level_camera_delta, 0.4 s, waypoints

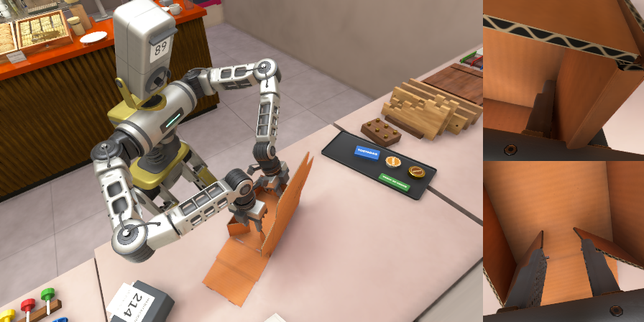R -51 748 432, 9 99 -4, 86 -10 -51, 38. L 65 807 583, 29 94 -19, 52 2 86, 18. Base. Camera 829, -8 72 69, 99 12 0

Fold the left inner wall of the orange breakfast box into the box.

R500511499500500502501 L505494498501500496482
